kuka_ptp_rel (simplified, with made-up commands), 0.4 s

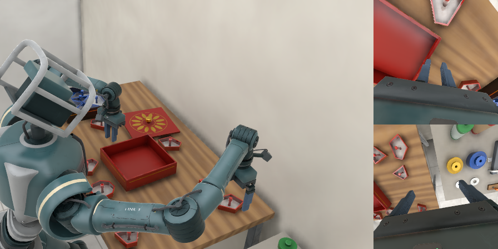R joints 119 51 -102 80 -74 103 -151, 499 -334 241, 0 1 -100, 0 -100 -1, 110. L joints 108 69 -107 122 -83 88 -107, 372 288 88, -2 0 -100, -36 93 1, 26. Torso joints 300. Base. Camera -192 -1029 1103, 48 68 -55, 85 -53 9

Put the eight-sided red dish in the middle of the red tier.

L: PTP_REL {A1 -1.18, A2 -15.92, A3 2.42, A4 9.79, A5 6.78, A6 -4.01, A7 11.62}
